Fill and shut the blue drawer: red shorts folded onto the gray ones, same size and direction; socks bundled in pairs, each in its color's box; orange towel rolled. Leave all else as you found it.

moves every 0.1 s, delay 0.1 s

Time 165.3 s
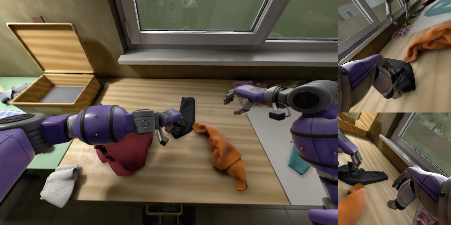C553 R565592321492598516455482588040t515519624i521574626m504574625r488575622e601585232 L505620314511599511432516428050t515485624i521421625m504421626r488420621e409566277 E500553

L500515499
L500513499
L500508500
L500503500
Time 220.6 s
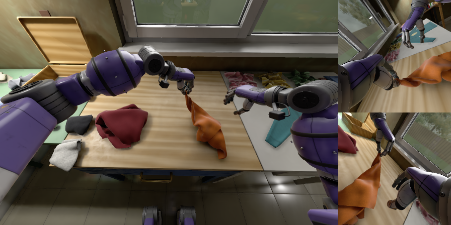C553 R565593321492598515455483588040t515519624i521574626m504574625r488575622e601585232 L518588342519598510411521459000t515460624i521447625m503451626r487453622e424553292 E500553

L491466496503496494500
L492466496503496494500e484488496
L492466497503496494500
L492466497503497494500
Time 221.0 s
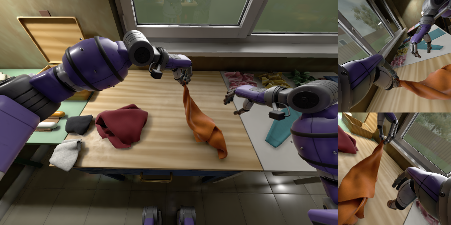C553 R565593321492598515455483588040t515519624i521574626m504574625r488575622e601585232 L515572340527595516416531455000t515460624i521447625m503451626r487453622e417549290 E500553

L493467497502497494500
L493466497503497494500
L493467497504497494500
L494466497505498493500
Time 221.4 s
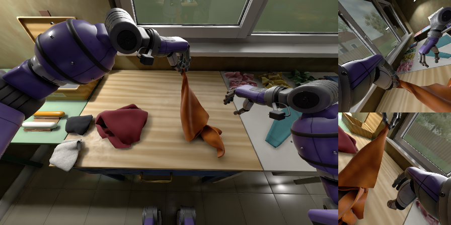C553 R565593321492598515455483588040t515519624i521574626m504574625r488575622e601585232 L512558339535591521422541453000t515460624i521447625m503451626r487453622e412545288 E500553

L494466497504498493500
L494466497504498493500e491490496
L494465497505497493500
L494465497505497493500
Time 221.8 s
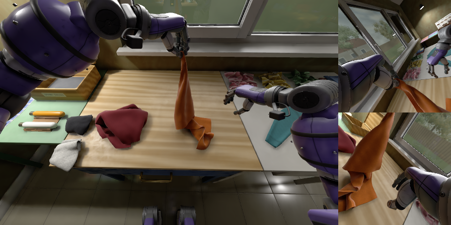C553 R565593321492598515455483588040t515519624i521574626m504574625r488575622e601585232 L510542338543585529428552454000t515460624i521447625m503451626r487453622e408542286 E500553

L494467497504498494500
L494466497504498494500
L495466497504498493500
L495466498505498493500
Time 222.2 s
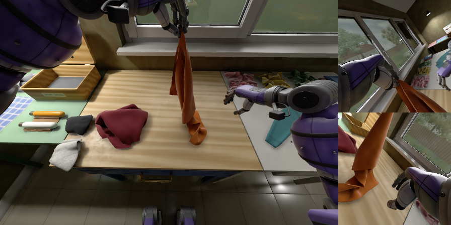C553 R565593321492598515455483588040t515519624i521574626m504574625r488575622e601585232 L507527337550579536436562455000t515460624i521447625m503451626r487453622e405538285 E500553

L495468498505498494500
L496474499504498495500
L497481499502498496500e498493499
L498490499
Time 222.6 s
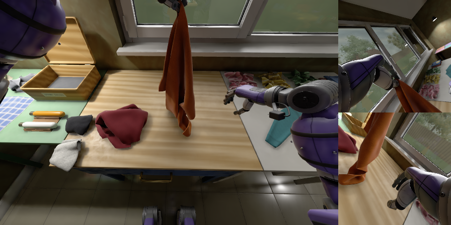C553 R565593321492598515455483588040t515519624i521574626m504574625r488575622e601585232 L506514337555572542442570457000t515460624i521447625m503451626r487453622e404536285 E500553

L499496500501500499500
hold
hold
hold
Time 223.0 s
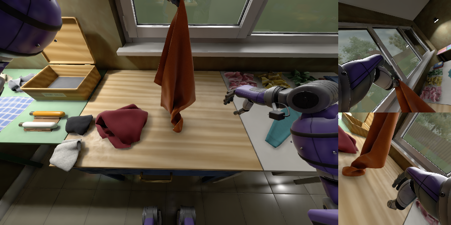C553 R565593321492598515455483588040t515519624i521574626m504574625r488575622e601585232 L505513337556571543444571457000t515460624i521447625m503451626r487453622e404535284 E500553

hold
hold
L501501500
hold
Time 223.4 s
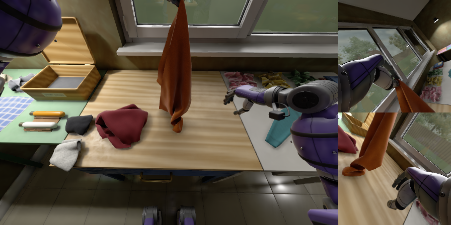C553 R565593321492598515455483588040t515519624i521574626m504574625r488575622e601585232 L505513337556571543444571457000t515460624i521447625m503451626r487453622e404535284 E500553

hold
hold
hold
hold
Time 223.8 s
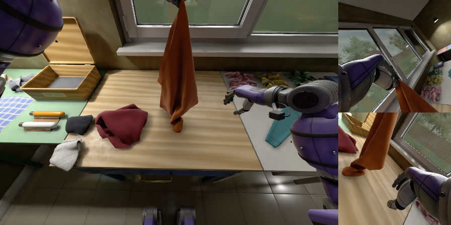C553 R565593321492598515455483588040t515519624i521574626m504574625r488575622e601585232 L505513337556571543444571457000t515460624i521447625m503451626r487453622e404535284 E500553

hold
hold
hold
hold
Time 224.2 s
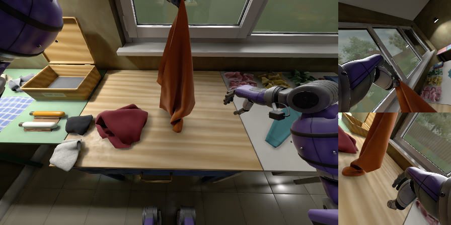C553 R565593321492598515455483588040t515519624i521574626m504574625r488575622e601585232 L505513337556571543444571457000t515460624i521447625m503451626r487453622e404535284 E500553

hold
hold
hold
hold
